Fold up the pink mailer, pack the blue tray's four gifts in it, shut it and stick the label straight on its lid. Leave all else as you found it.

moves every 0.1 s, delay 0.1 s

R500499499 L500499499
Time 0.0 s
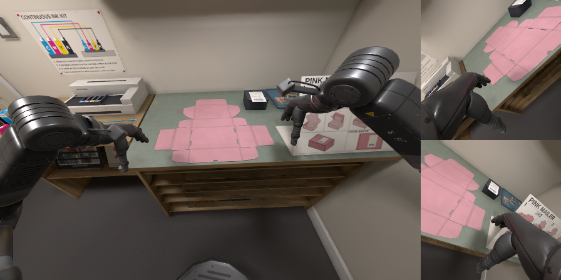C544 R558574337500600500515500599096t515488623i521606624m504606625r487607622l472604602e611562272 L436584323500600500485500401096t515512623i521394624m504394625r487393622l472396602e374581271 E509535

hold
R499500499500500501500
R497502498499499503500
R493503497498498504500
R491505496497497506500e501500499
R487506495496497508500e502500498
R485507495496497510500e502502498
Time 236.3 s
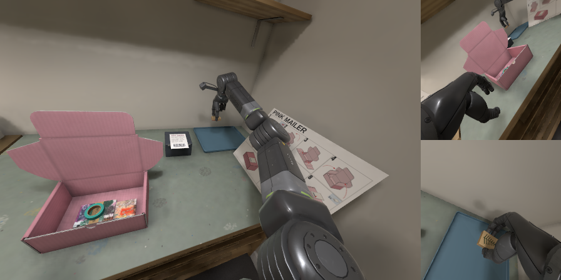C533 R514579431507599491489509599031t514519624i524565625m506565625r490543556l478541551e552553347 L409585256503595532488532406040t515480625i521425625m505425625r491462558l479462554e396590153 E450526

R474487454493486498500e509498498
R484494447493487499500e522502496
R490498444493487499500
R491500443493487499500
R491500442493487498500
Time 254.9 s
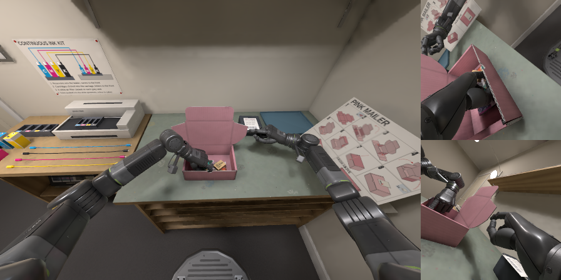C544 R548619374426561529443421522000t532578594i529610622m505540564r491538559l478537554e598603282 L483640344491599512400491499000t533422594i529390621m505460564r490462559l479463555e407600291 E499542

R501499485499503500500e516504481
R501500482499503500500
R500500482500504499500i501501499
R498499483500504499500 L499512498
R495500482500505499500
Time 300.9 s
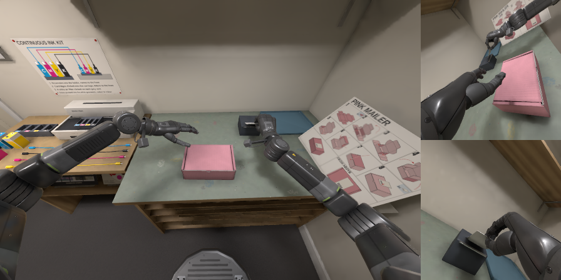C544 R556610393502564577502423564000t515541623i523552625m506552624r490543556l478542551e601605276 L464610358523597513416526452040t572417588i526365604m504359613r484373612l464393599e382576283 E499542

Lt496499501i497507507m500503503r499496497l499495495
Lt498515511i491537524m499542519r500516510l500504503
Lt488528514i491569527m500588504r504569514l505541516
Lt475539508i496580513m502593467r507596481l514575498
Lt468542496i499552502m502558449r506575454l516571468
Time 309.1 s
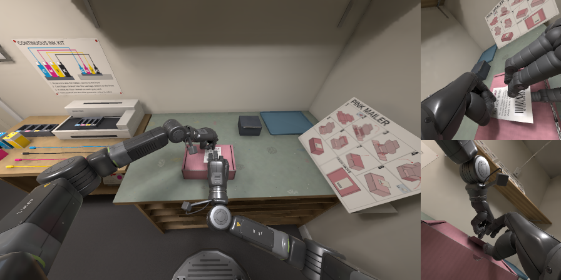C544 R500617342501546589500411546020t515527624i523563626m507563625r490540566l479539559e574629261 L500622363523596514416527453000t521456580i517453624m506456575r490459566l478461559e406584300 E499542

Rt500501500
Rt500501500 Li499496501
Li499497501
hold
hold
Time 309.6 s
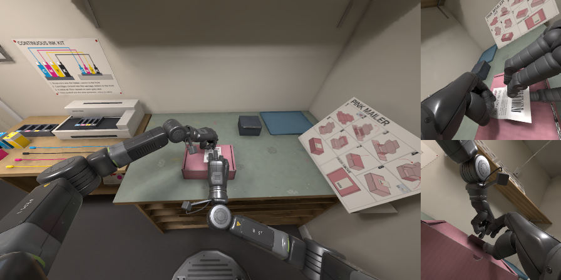C544 R500617342501546589500411546019t515529624i523563626m507563625r490540566l479539559e574629261 L500622363523596514416527453000t521456581i517452624m506456575r490459566l478461559e406584300 E499542

R500500499 Li499496501
R500500497t499500500 Li499495501
R501500496
R501500496 Li499493502
R501499494 Li499496502
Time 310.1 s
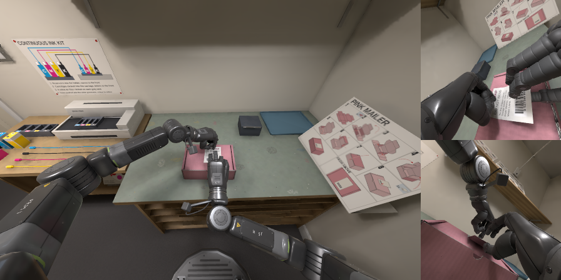C544 R500617341501546589500411546019t515529625i523563626m507563625r490540566l479539559e574629261 L500622363524596514416527453000t521456581i517452624m506456575r490459566l478461559e406584300 E499542

R500499493e502500499 Li498491503
R500499491e502500499 Li499493502
R500498490 Li499496501
R500498488t500501499
R500498487
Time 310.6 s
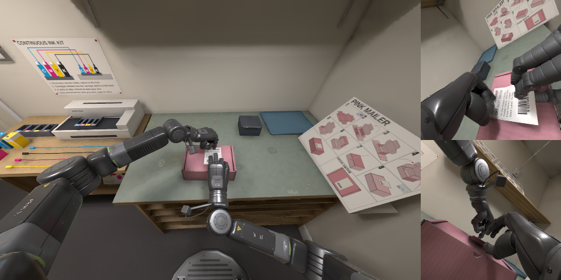C544 R500618338501546589500411546019t514529625i523563626m507563625r490540566l479539559e575629260 L500622363524596514416527453000t521456581i517449625m506456575r490459566l478461559e406584300 E499542

R500499485 Li500499500
R502497485499500500500 Li500499500
R517488494493499500500t500501500 L498509500
R533478504485498500500e527489504 Li500501500
R542476513481497499500e534482512 Li500502500
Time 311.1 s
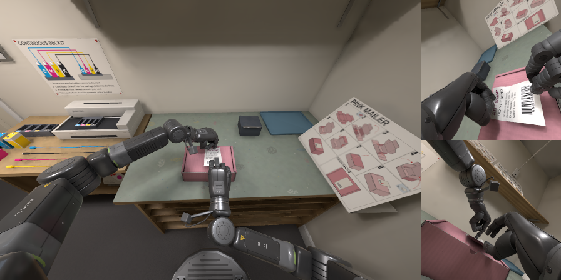C544 R503616333501549587500413549018t515530624i523563626m507563625r490540566l479539559e578629257 L500622363524596514416528453000t521456581i517448625m506456575r490459566l478461559e406584300 E499542

R543481520481497499500e535478518 Li500504499
R542485524481497499500e535473520
R542486525481497499500e536468522 Li501504498
R542486526481497499500e536464520
R541488525481497499500e534462518 Li500502499
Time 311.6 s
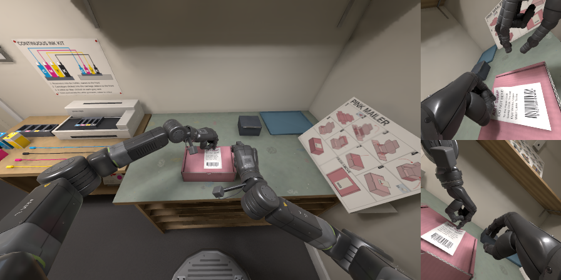C544 R524607342498575566495434575017t515530624i523563626m507563625r490540566l479539559e596617265 L500622363524596514416527453000t521456581i517450625m506456575r490459566l478461559e406584300 E499542

R542487526481497499500e532460515 Li501506498
R539488524482498500500e527463512 Li501507497
R524492515488499500500e515477507 Li500504499
R508497505 Li501505498
Li501506498
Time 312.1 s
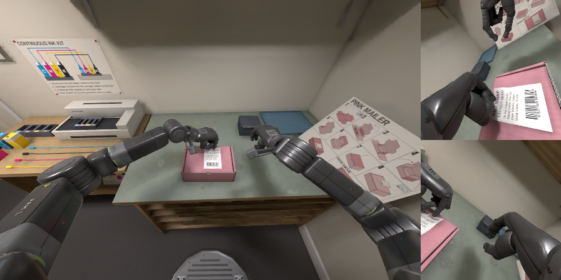C544 R543602352496591541491459591017t515530624i523563626m507563625r490540566l479539559e609599272 L500622363524596514416527453000t521456581i517452624m506456575r490459566l478461559e405584300 E499542

Li502509496
Li502508496
Li502510496
Li501509496
R497499499
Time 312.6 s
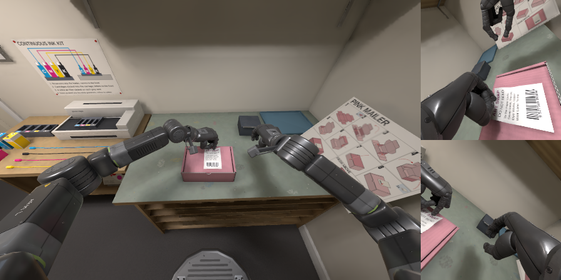C544 R544602352497591540491460591017t515530624i523563626m507563625r490540566l479539559e610599272 L500622363524596514416528453000t521456581i518452624m506456575r490459566l478461559e406584300 E499542

Li501511495
R497499499
hold
Li502511495
hold
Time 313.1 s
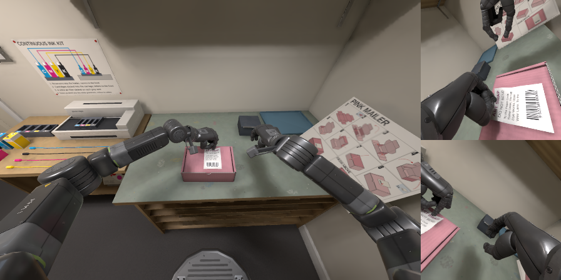C544 R543602352497591540491459591017t515530624i523563626m507563625r490540566l479539559e609599272 L500622363524596514416528453000t521456581i518455623m506456575r490459566l478461559e406584300 E499542

L496507498
L497500499
L498495494
L497494482
L496497475500499500500i499495502
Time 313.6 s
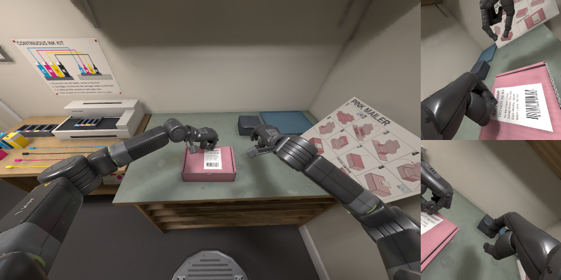C544 R543602352497591540491460591017t515530624i523563626m507563625r490540566l479539559e609599272 L500622362522597513416526453000t521456580i519463620m506456575r490459566l478461559e406583300 E499542

L497506480i498492504
L499510491i498491504
L500508498i499494503
L500505499i499494502
L500499499i499493502
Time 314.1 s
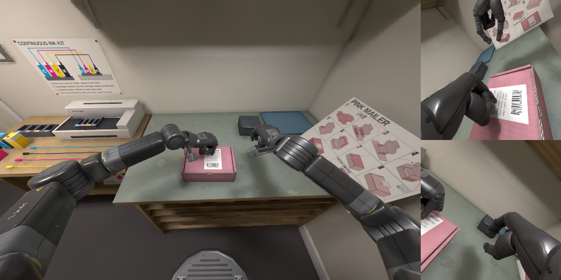C544 R543602352497591540491459591017t515530624i523563626m507563625r490540566l479539559e610599273 L499623356523596514416527452000t521456580i518458623m506456575r490459566l478461559e402585297 E499542

L500494494i499493502
L500493482i499495502
L500497474i499498501
L499506480
L499510491i500501500
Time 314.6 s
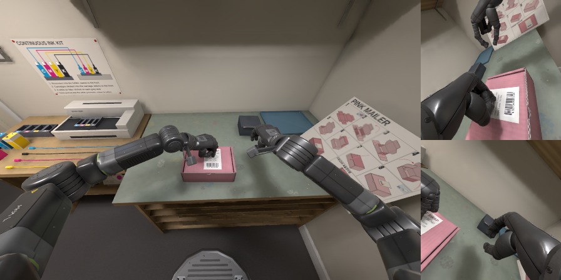C544 R543602352497591540491460591017t515530624i523563626m507563625r490540566l479539559e609599272 L499621349522597513416526452000t521456581i517451625m506456575r490459566l478461559e399585295 E499542

L500508497
L500504498e500498501
L500498498
L500494494
L500493483
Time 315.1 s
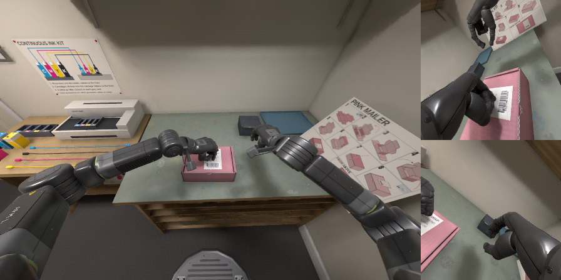C544 R543602352497591540491460591017t515530624i523563626m507563625r490540566l479539559e609599272 L499623347522597513416526452000t521456581i517452625m506456575r490459566l478461559e398585295 E499542

L499497476
L499506481
L500510492
L500508498
L500503499
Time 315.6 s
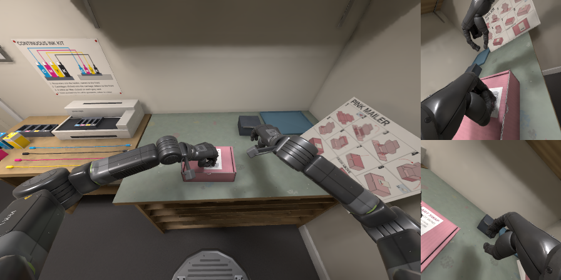C544 R543602352497591540491459591017t515530624i523563626m507563625r490540566l479539559e609599272 L499623340523596514416526452000t521456581i517452624m506456575r490459566l478461559e396587292 E499542

L500496499
L500491499
L500490499
hold
hold
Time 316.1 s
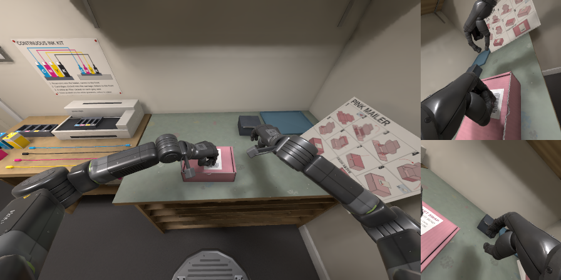C544 R543602352497591540491460591017t515530624i523563626m507563625r490540566l479539559e609599272 L499621340522597513416526452000t521456581i517452625m506456575r490459566l478461559e396586292 E499542

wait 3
L499499500
hold
L499499499
hold
hold
R518490499498507503500t500498500i500503499m500502500 L486483499500498500500
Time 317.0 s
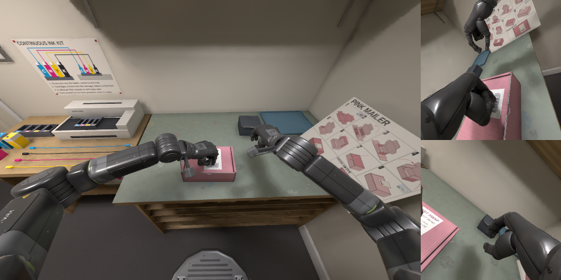C544 R543602352497591540491460591017t515530624i523563626m507563625r490540566l479539559e609599272 L499621340522597513416526452000t521456581i517452625m506456575r490459566l478461559e396586292 E499542

R537482498495514505500t500492500i500508499m500507500 L471468499500496500500
R545477498494518505500t500487500i500513500m500513500 L458468499501495500500
R546477498494518505500 L450479499500495500500
R545478498494518505500 L445485500500496500500
R545478499494518505500 L445486500500496500500e464477466
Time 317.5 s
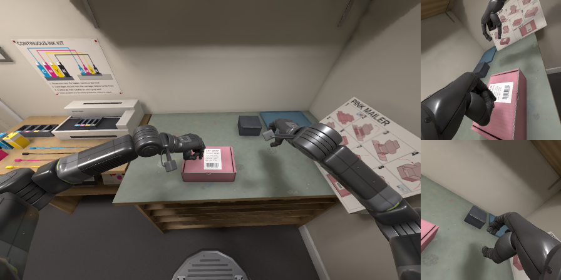C544 R560594352498594534515467593040t515519624i523574625m507575625r490540566l479539559e614594270 L483610340521597515420526447000t521456581i517452625m506456575r490459566l478461559e384579285 E499542

R546478499494518505500 L445486499500495500500e469479465
R546478498494518505500 L446486499499495500500e473481464
R546478498494518505500 L446486499499496500500
R545478499494518505500 L450486500500496500500
R546478499493518505500 L467491500500497500500
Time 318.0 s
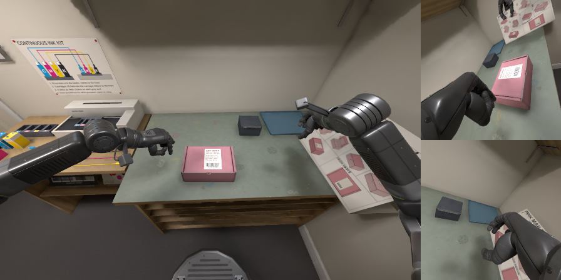C544 R584584351498597524547480586044t515517624i523576625m507577625r490540566l479539559e619585270 L455603340520597516424526440000t521456581i517452625m506456575r490459566l478461559e368568267 E499542

R547478499493519504500e506480505
R546479499494518504500e510470501
R547479499494518505500e512467497
R547480499494518505500e508472499
R547482499494518505500e504475503
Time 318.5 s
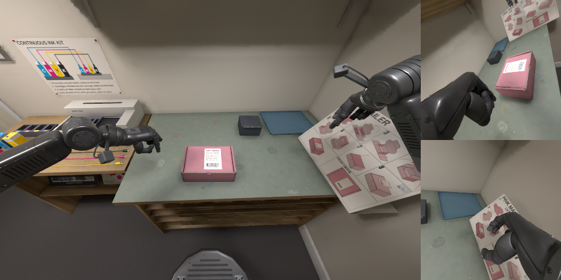C544 R608573350495599513573495568044t515517624i523576625m507577625r490540566l479539559e623573271 L447600340520597517426526438000t521456581i517452625m506456575r490459566l478461559e365566261 E499542

R547485500494518505500e501479505
R548487501494519505500
R548492501494518504500
R549495502494518504500
R550498503495518504500
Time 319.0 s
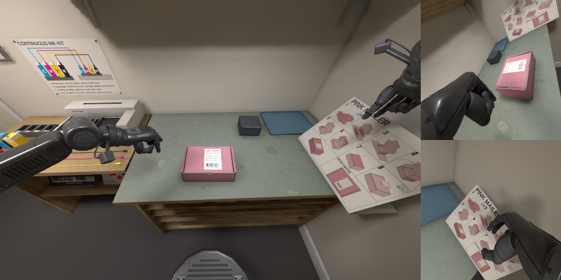C544 R633566350488599505591509540044t515517624i523576625m507577625r490540566l479539559e623563275 L447601340520597517426526438000t521456581i517452625m506456575r490459566l478461559e365566261 E499542

R549500504495517504500 L499499499
R544501503495516503500
R536500502496513503500
R531500502497511502500
R519499501498507500500
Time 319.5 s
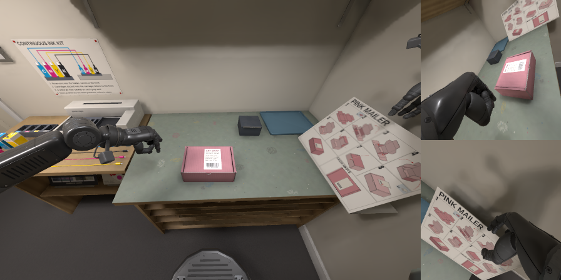C544 R657566351479598500597521511044t515517624i523576625m507577625r490540566l479539559e616552285 L446601340520597517426526438000t521456581i517452625m506456575r490459566l478461559e365566261 E499542

R506499500499503499500
hold
hold
hold
hold
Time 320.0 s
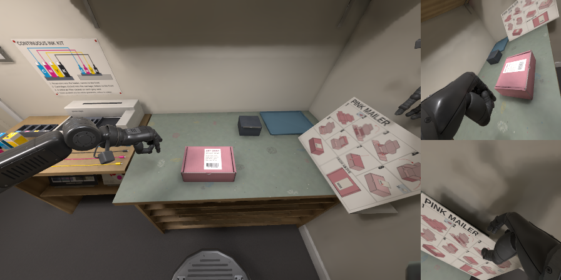C544 R662566352478598499598522504044t515517624i523576625m507577625r490540566l479539559e613547288 L446601340520597517426526438000t521456581i517452625m506456575r490459566l478461559e365566261 E499542

R500498499
R500497499
hold
hold
hold
E491498
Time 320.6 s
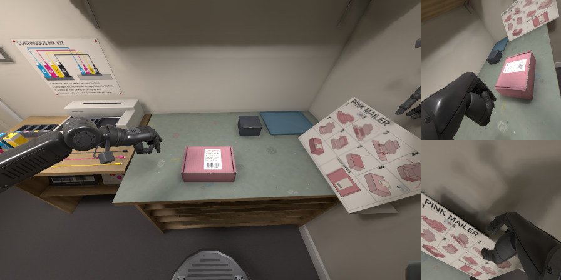C544 R662566352479598499598521504044t515517624i523576625m507577625r490540566l479539559e613546288 L446601340520597517426526438000t521456581i517452625m506456575r490459566l478461559e365566261 E499542

E468492
E435485
E404479
E385475
E385475
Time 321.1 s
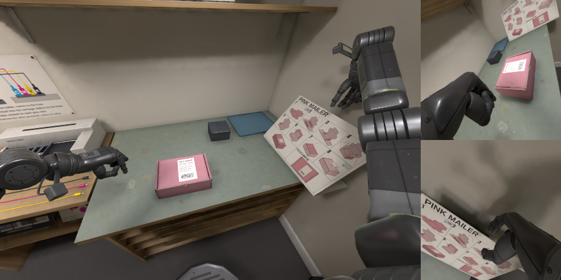C540 R620567393480598493592521532044t515517624i523576625m507577625r490540566l479539559e591548318 L417602320514597522447526419000t521456581i517452625m506456575r490459566l478461559e362567221 E483538

E403478
E437486
hold
hold
hold
